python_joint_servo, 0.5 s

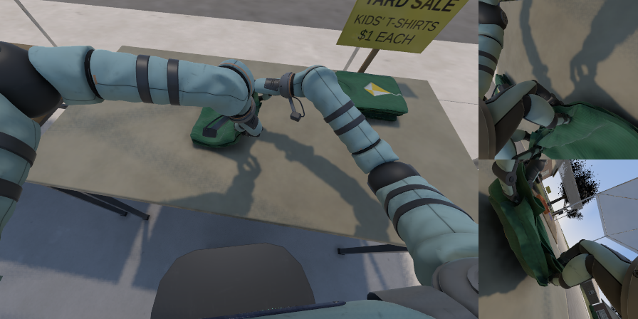R joints 49 37 -22 91 94 -60 -35, 622 -100 81, 44 30 -85, 21 88 42, 4, tips 12 26 105, 20 41 105, 6 43 108. L joints 103 32 -84 101 95 -72 -3, 490 -53 81, 51 26 -82, 23 88 42, 4, tips 12 -26 106, 18 -41 105, 3 -43 106. Torso joints 179. Base. Head -6 49. Camera 177 -9 478, 49 -6 -87, -10 -100 2
right.servo_j([0.864, 0.654, -0.379, 1.589, 1.637, -1.039, -0.609])
right.gripper.move(0.004)
right.move_thumb(0.012, 0.026, 0.105)
right.move_index(0.020, 0.041, 0.105)
right.move_middle(0.006, 0.043, 0.108)
left.servo_j([1.797, 0.566, -1.467, 1.756, 1.660, -1.248, -0.048])
left.gripper.move(0.004)
left.move_thumb(0.012, -0.026, 0.106)
left.move_index(0.018, -0.041, 0.105)
left.move_middle(0.003, -0.043, 0.106)
torso.move(0.179)
base.move(0.000, 0.000, 0.000)
head.move(-0.098, 0.849)

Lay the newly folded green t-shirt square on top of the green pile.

right.servo_j([0.883, 0.666, -0.387, 1.609, 1.615, -1.048, -0.561])
right.gripper.move(0.000)
right.move_thumb(0.015, 0.049, 0.097)
right.move_index(0.016, 0.028, 0.099)
right.move_middle(0.005, 0.032, 0.102)
left.servo_j([1.804, 0.587, -1.450, 1.772, 1.668, -1.244, -0.051])
left.gripper.move(0.000)
left.move_thumb(0.018, -0.069, 0.082)
left.move_index(0.014, -0.015, 0.089)
left.move_middle(0.004, -0.030, 0.097)
head.move(-0.100, 0.848)
